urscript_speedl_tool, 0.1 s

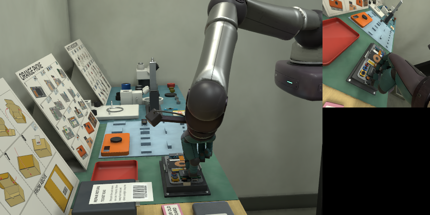R 60 375 813, 0 100 3, -6 -3 100, 4, tips 18 33 106, 18 60 108, 6 43 74, -10 40 66, -21 39 60. Base. Camera 406, -1 25 97, 100 2 0

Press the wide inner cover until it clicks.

speedl(in_tool([0.001, -0.002, 0.006, 0.00, 0.00, 0.00]), a=5)
rq_move(245)
set_thumb([0.000, 0.000, 0.000])
set_index([0.000, 0.000, 0.000])
set_middle([0.000, 0.000, 0.000])
set_ring([0.000, 0.000, 0.000])
set_little([0.000, 0.000, 0.000])
set_base([0.000, 0.000, 0.00])
